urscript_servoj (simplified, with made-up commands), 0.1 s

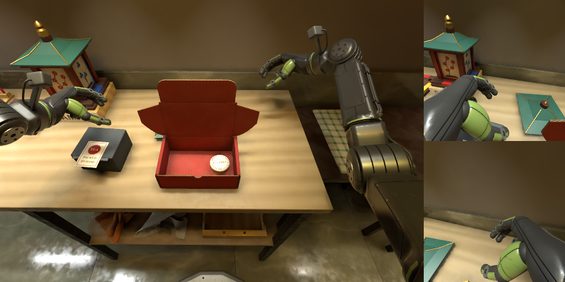R joints 60 19 -14 50 64 -71 10, 692 -178 147, -5 71 -71, 100 7 0, 52, tips 15 13 124, 24 80 125, 6 80 125, -10 40 66, -21 39 60. L joints 25 72 -24 119 50 -47 82, 519 292 163, 36 -57 -74, -90 -43 -10, 64, tips 15 -8 124, 23 -86 126, 6 -86 125, -10 -40 66, -22 -39 60. Torso joints 394. Base. Head 0 50. Camera 102 1 538, 64 0 -77, 0 -100 0
right: servoj([1.0540, 0.3267, -0.2366, 0.8766, 1.1114, -1.2355, 0.1676])
right: rq_move(118)
right: set_thumb([0.015, 0.013, 0.124])
right: set_index([0.024, 0.080, 0.125])
right: set_middle([0.006, 0.080, 0.125])
right: set_ring([-0.010, 0.040, 0.066])
right: set_little([-0.021, 0.039, 0.060])
left: servoj([0.4416, 1.2585, -0.4233, 2.0778, 0.8795, -0.8157, 1.4365])
left: rq_move(86)
left: set_thumb([0.015, -0.008, 0.124])
left: set_index([0.023, -0.086, 0.126])
left: set_middle([0.006, -0.086, 0.125])
left: set_ring([-0.010, -0.040, 0.066])
left: set_little([-0.022, -0.039, 0.060])
set_torso([0.394])
set_base([0.000, 0.000, 0.0000])
set_head([-0.0007, 0.8730])

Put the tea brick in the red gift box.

right: servoj([1.0506, 0.3290, -0.2361, 0.8853, 1.1109, -1.2369, 0.1713])
right: set_thumb([0.015, 0.013, 0.125])
left: servoj([0.4369, 1.2630, -0.4203, 2.0825, 0.8778, -0.8133, 1.4410])
left: set_little([-0.021, -0.039, 0.060])
